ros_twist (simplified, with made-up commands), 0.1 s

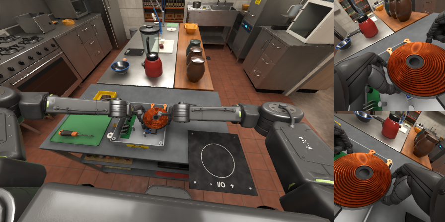R 482 37 107, -6 28 -96, 100 -2 -7, 32, tips 7 9 104, 11 71 105, 6 36 61, -8 34 55, -18 33 49. L 480 174 105, -6 -30 -95, -100 -4 7, 32, tips 8 -8 104, 11 -70 105, 5 -36 61, -9 -33 55, -18 -33 49. Base. Head 6 51. Camera 130 9 623, 62 6 -78, 10 -99 0

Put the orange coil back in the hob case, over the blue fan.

right_twist: {linear: {x: -0.031, y: 0.169, z: -0.007}, angular: {x: 0.00, y: 0.00, z: 0.00}}
right_gripper: {position: 0.030}
right_thumb: {thumb_x: 0.000, thumb_y: 0.000, thumb_z: 0.000}
right_index: {index_x: 0.000, index_y: 0.000, index_z: 0.000}
right_middle: {middle_x: 0.000, middle_y: 0.000, middle_z: 0.000}
right_ring: {ring_x: 0.000, ring_y: 0.000, ring_z: 0.000}
right_little: {little_x: 0.000, little_y: 0.000, little_z: 0.000}
left_twist: {linear: {x: -0.032, y: 0.170, z: -0.007}, angular: {x: 0.00, y: 0.00, z: 0.00}}
left_gripper: {position: 0.031}
left_thumb: {thumb_x: 0.000, thumb_y: 0.000, thumb_z: 0.000}
left_index: {index_x: 0.000, index_y: 0.000, index_z: 0.000}
left_middle: {middle_x: 0.000, middle_y: 0.000, middle_z: 0.000}
left_ring: {ring_x: 0.000, ring_y: 0.000, ring_z: 0.000}
left_little: {little_x: 0.000, little_y: 0.000, little_z: 0.000}
cmd_vel: {linear: {x: 0.000, y: 0.000}, angular: {z: 0.00}}
head: {pan: 0.00, tilt: 0.00}
